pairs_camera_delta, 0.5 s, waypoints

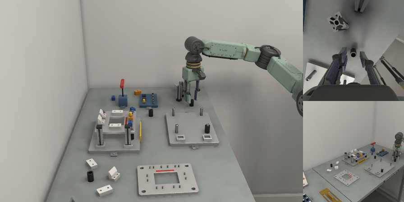R 187 -17 1586, 1 91 41, 89 -19 41, 36. Base. Camera 669, -1 -92 -40

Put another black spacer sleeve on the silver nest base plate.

position x=+0 y=+11 z=+4 rotation rx=+0.0 ry=-0.1 rz=+0.0 grip=-36
